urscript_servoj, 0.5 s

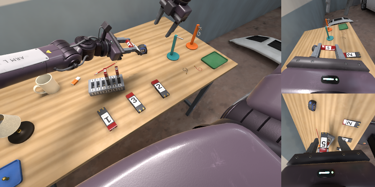R joints -26 123 28 90 -62 34 17, 551 -395 324, 31 22 -92, -92 -19 -35, 66. L joints 100 2 -122 69 11 16 87, 590 -254 265, 17 -92 -35, -95 -6 -30, 44. Torso joints 781. Camera 118 -39 630, 49 -28 -83, -50 -87 0
servoj([-0.4468, 2.1460, 0.4870, 1.5761, -1.0819, 0.5951, 0.2901]) # right
rq_move(102) # right
servoj([1.7511, 0.0384, -2.1365, 1.2102, 0.1919, 0.2876, 1.5260]) # left
rq_move(152) # left
set_torso([0.781])

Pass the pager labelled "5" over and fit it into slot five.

servoj([-0.4146, 2.1355, 0.4584, 1.5523, -1.1096, 0.6144, 0.2413]) # right
servoj([1.9169, -0.0224, -2.2401, 1.0738, 0.0065, 0.6697, 1.6235]) # left
rq_move(175) # left
set_torso([0.780])
